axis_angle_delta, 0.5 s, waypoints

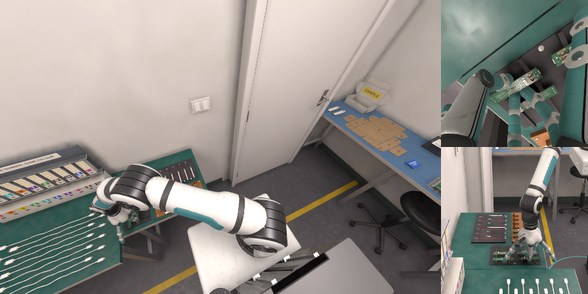R 425 527 819, 1 0 -100, 1 -100 0, 18, tips 0 -17 147, 105 -34 136, 10 14 147, -10 14 147, -103 -33 137. Base. Camera 12 160 1731, 58 -26 -77, -40 -92 0

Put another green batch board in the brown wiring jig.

position: 0.2 -4.1 4.4; rotation: -1.00 -0.03 0.03 0.1; gripper: 0.3; thumb: 0.0 0.4 -0.1; index: 0.1 0.0 -0.1; middle: 0.0 -0.4 -0.2; ring: 0.1 -0.3 -0.1; little: 0.1 0.1 0.1
base: 0.0 0.0 0.0
